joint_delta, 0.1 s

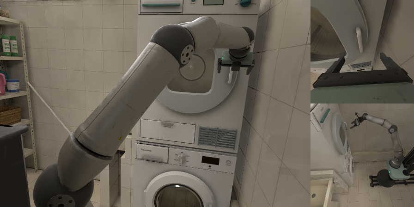R joints 61 33 34 58 16 44 -41, 651 -416 1315, 85 -9 -53, -10 -99 0, 110. Torso joints 521. Base. Camera -274 -251 1346, 96 19 -22, 21 -98 4

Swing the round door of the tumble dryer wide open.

R453536478444475506525460 B500500500
